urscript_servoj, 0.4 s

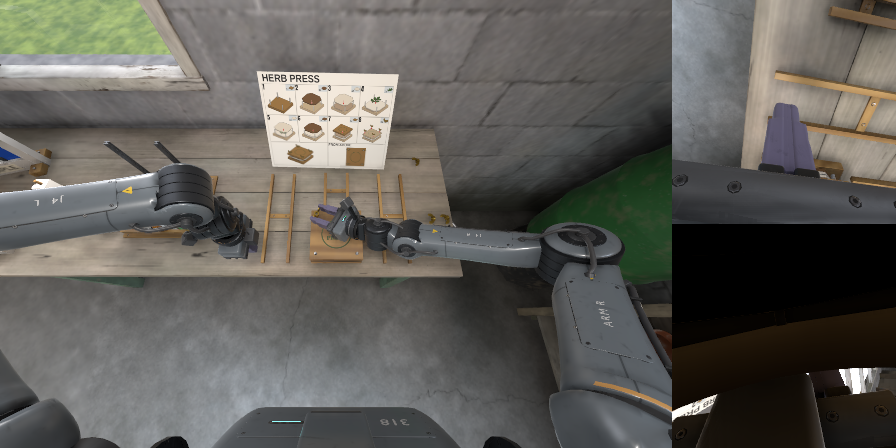R joints 67 34 -111 102 9 -14 -111, 502 53 82, 46 78 -42, -86 50 0, 37. L joints 103 48 -116 125 -72 -2 74, 380 229 132, 0 0 -100, 100 0 0, 0. Torso joints 481. Base. Head 0 69. Camera 216 0 729, 37 0 -93, 0 -100 0
servoj([1.1762, 0.6014, -1.9447, 1.7756, 0.1648, -0.2385, -1.9416]) # right
rq_move(153) # right
servoj([1.8041, 0.8463, -2.0252, 2.1803, -1.2559, -0.0264, 1.2911]) # left
rq_move(255) # left
set_torso([0.481])
set_base([0.000, 0.000, 0.0000])
set_head([0.0002, 1.1970])

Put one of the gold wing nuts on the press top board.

servoj([1.1715, 0.5961, -1.9471, 1.7667, 0.1673, -0.2385, -1.9469]) # right
rq_move(105) # right
set_base([0.000, 0.000, 0.0001])
set_head([-0.0027, 1.1961])
